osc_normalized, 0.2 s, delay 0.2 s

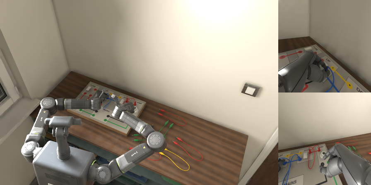R 562 -162 994, 37 42 -83, 74 -68 -1, 11, tips 15 28 124, 15 66 125, 7 44 75, -10 40 66, -22 39 60. L 701 36 910, 64 -38 -67, -53 -84 -3, 0, tips 19 -36 124, 17 -55 124, 6 -44 67, -10 -42 59, -22 -40 54. Base. Camera -485 -560 2364, 65 19 -74, 29 -96 2

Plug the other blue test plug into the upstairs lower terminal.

[0.000, -0.004, 0.000, 0.000, 0.000, 0.000, 0.76, 0.000, 0.000, 0.000, 0.000, 0.000, 0.000, 0.000, 0.000, 0.000, 0.000, 0.000, 0.000, 0.000, 0.000, 0.000, 0.000, -0.004, 0.002, 0.000, 0.000, 0.000, 1.00, 0.000, 0.000, 0.000, 0.000, 0.000, 0.000, 0.000, 0.000, 0.000, 0.000, 0.000, 0.000, 0.000, 0.000, 0.000, 0.000, 0.000, 0.000]
